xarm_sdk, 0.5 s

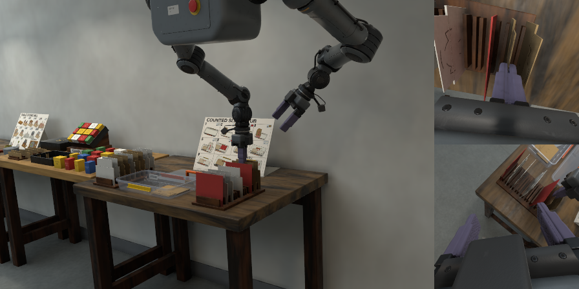R 389 71 1141, -39 56 -74, 53 79 32, 94. L 468 359 934, -6 -1 -100, 99 15 -7, 1. Base. Camera -917 -1040 1398, 65 73 -19, 74 -67 -6
right.set_servo_cartesian([389.3, 71.1, 1141.4, 156.5, -36.7, 160.7])
right.set_gripper_position(850)
left.set_servo_cartesian([468.0, 359.4, 934.4, -176.3, -0.1, 98.8])
left.set_gripper_position(10)
base.move(0.0, 0.0, 0.0)

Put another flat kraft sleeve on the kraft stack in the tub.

left.set_servo_cartesian([469.4, 365.8, 973.2, -176.4, -0.2, 98.8])
left.set_gripper_position(4)
base.move(-0.1, 0.0, 0.0)
